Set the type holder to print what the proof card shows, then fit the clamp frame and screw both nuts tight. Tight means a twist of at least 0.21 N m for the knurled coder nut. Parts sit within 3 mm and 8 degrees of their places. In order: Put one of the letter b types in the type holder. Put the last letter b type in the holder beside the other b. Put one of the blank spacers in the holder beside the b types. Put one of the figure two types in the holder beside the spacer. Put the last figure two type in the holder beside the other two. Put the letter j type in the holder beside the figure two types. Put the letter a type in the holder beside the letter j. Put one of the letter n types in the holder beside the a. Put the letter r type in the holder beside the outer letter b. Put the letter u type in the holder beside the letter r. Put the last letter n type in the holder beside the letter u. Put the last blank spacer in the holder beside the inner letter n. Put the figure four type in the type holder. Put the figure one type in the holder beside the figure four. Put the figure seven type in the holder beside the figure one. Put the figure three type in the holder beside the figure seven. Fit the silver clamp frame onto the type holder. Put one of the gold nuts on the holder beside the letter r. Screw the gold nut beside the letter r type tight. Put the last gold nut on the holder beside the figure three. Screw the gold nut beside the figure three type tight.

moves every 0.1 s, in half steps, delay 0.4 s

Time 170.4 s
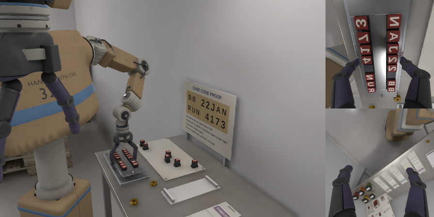C517 R461534323500600500527500596126t500426646i500574647e405461321 L454646511500600500589500545091t500555647i500447647e469542556

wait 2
L498494500
L496496503
L494496503
L494496503
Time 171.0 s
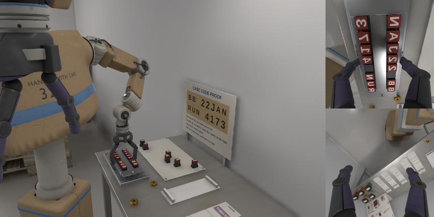C517 R461534323500600500527500596126t500426646i500574647e405461321 L454645511500600500589500545091t500555647i500447647e469542556

hold
L498494500500498500500
hold
L500494498
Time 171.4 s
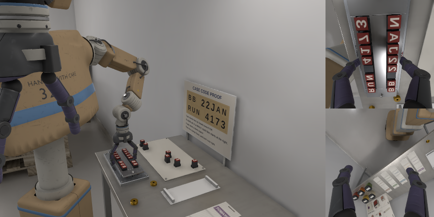C517 R461535323500600500527500596126t500426646i500574647e405461321 L454646512500600500589500545091t500555647i500447647e469542557

L499494496
L499494496
hold
hold
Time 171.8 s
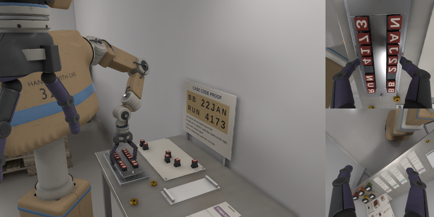C517 R461534323500600500527500596126t500426646i500574647e405461321 L454646512500600500589500546091t500555647i500447647e469542557

L496492499
L496492501
L496496501
L498498500
L498500500
L498500500
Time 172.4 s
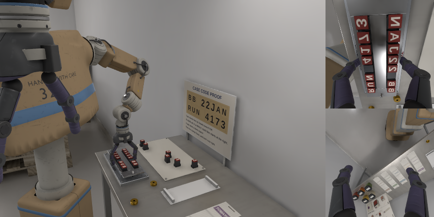C517 R461534323500600500527500596126t500426646i500574647e405461321 L454646511500600500589500546091t500555647i500447647e469543556

L498500500
L498494500
hold
hold
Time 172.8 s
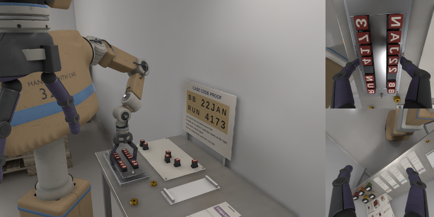C517 R461534323500600500527500596126t500426646i500574647e405461321 L454647511500600500589500546091t500555647i500447647e469543556

hold
hold
hold
L498496500t500483500i500525498
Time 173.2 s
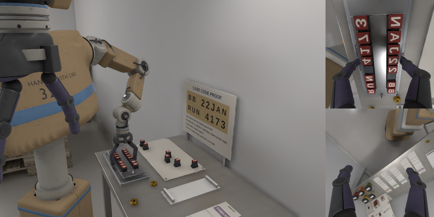C517 R461534323500600500527500596126t500426646i500574647e405461321 L454647511500600500589500546091t500555647i500447647e469543556

Lt500498500i500502500
Lt500502500i500498500
Lt500504500i500497500
Lt500507500i500494500
Li500493500
Lt500502500i500497500
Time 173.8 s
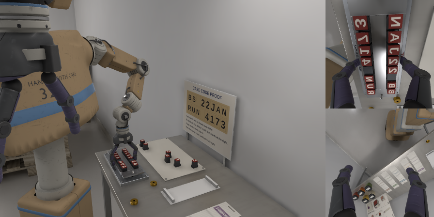C517 R461534323500600500527500596126t500426646i500574647e405461321 L454647511500600500589500546094t500556646i500446647e469543556

Lt500499500
L498496500
L496490501
L496480501t500499500
